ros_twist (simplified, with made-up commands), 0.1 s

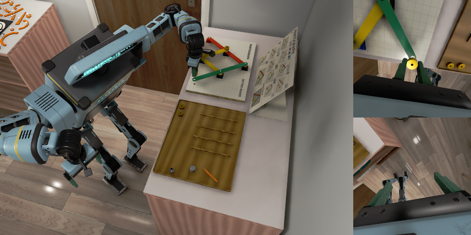R 394 -338 236, 0 0 -100, 0 -100 0, 110. L 334 426 107, 0 -1 -100, 34 -94 0, 27. Base. Camera 994 -494 1239, -39 45 -80, 78 62 -4

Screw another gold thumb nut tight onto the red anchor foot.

right_twist: {linear: {x: 0.000, y: 0.000, z: 0.000}, angular: {x: 0.00, y: 0.00, z: 0.00}}
right_gripper: {position: 0.110}
left_twist: {linear: {x: -0.090, y: 0.216, z: -0.003}, angular: {x: -0.02, y: -0.01, z: 0.69}}
left_gripper: {position: 0.021}
cmd_vel: {linear: {x: 0.000, y: 0.000}, angular: {z: 0.00}}
